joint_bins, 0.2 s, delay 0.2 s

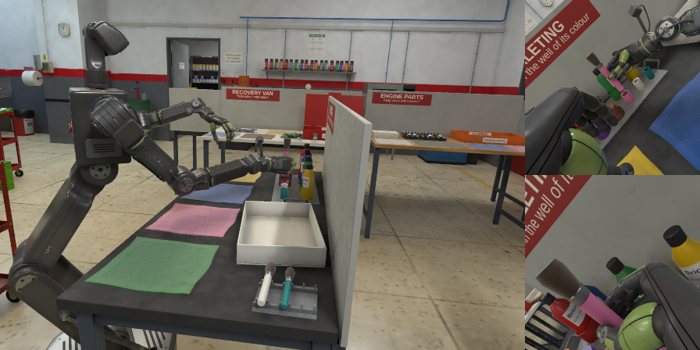R joints 40 -8 0 60 -162 19 -120, 757 -74 147, 65 75 -16, 76 -65 0, 16, tips 15 31 124, 21 62 125, 4 63 125, -13 62 121, -28 60 109. L joints 61 49 -45 88 97 -61 -32, 568 195 203, 17 -26 -95, -51 80 -31, 48, tips 15 -15 125, 21 -79 125, 4 -78 125, -12 -79 121, -28 -81 109. Torso joints 442. Base. Camera -73 -1372 481, 47 85 -25, 88 -47 4

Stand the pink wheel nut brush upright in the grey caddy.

128 132 121 123 127 122 136 4 128 128 128 128 128 128 128 128 128 128 128 128 128 128 128 128 128 128 128 128 128 128 127 128 128 128 128 128 128 128 128 128 128 128 128 128 128 128 128 128 128 128
